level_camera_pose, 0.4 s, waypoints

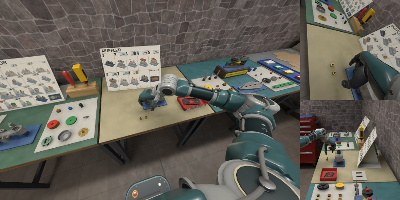R -22 467 359, 0 100 1, -87 -1 49, 38, tips 15 7 125, 15 77 125, 6 43 74, -10 40 66, -21 39 60. Base. Head -16 49. Camera 547, 0 75 66, 100 0 0
R495617340500600501413499549038t500500500i500500500m500500500r500500500l500500500 B500500500 E500500

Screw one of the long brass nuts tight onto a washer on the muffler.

R494627333499600500412499548017t500517500i500489500
